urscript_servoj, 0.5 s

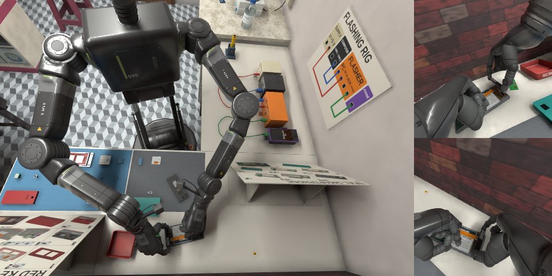R joints 70 26 -78 71 51 -46 67, 647 -72 41, 4 42 -91, 99 -11 0, 35, tips 19 15 124, 17 85 125, 6 45 63, -10 43 56, -22 42 51. L joints 78 20 -107 65 43 -8 75, 638 -12 16, 14 -49 -86, -90 30 -32, 0, tips 21 -44 80, 18 -42 122, 6 -43 74, -10 -41 67, -22 -38 60. Torso joints 319. Base. Camera 632 16 825, -38 21 -90, 31 95 9
servoj([1.2177, 0.4503, -1.3552, 1.2328, 0.8960, -0.8086, 1.1639]) # right
rq_move(162) # right
set_thumb([0.019, 0.015, 0.124]) # right
set_index([0.017, 0.085, 0.125]) # right
set_middle([0.006, 0.045, 0.063]) # right
set_ring([-0.010, 0.043, 0.056]) # right
set_little([-0.022, 0.042, 0.051]) # right
servoj([1.3675, 0.3442, -1.8665, 1.1333, 0.7426, -0.1411, 1.3102]) # left
rq_move(255) # left
set_thumb([0.021, -0.044, 0.080]) # left
set_index([0.018, -0.042, 0.122]) # left
set_middle([0.006, -0.043, 0.074]) # left
set_ring([-0.010, -0.041, 0.067]) # left
set_little([-0.022, -0.038, 0.060]) # left
set_torso([0.319])
set_base([0.000, 0.000, 0.0000])

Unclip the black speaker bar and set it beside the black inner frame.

servoj([1.1464, 0.6437, -1.3447, 1.6276, 0.8053, -0.8383, 1.3473]) # right
rq_move(200) # right
set_thumb([0.018, 0.039, 0.120]) # right
set_index([0.017, 0.058, 0.121]) # right
set_middle([0.006, 0.044, 0.063]) # right
set_ring([-0.010, 0.044, 0.056]) # right
set_little([-0.021, 0.041, 0.052]) # right
servoj([1.3540, 0.3364, -1.8742, 1.1190, 0.7408, -0.1399, 1.3075]) # left
set_thumb([0.022, -0.045, 0.081]) # left
set_index([0.018, -0.041, 0.122]) # left
set_ring([-0.010, -0.040, 0.067]) # left
set_base([0.000, 0.000, -0.0004])
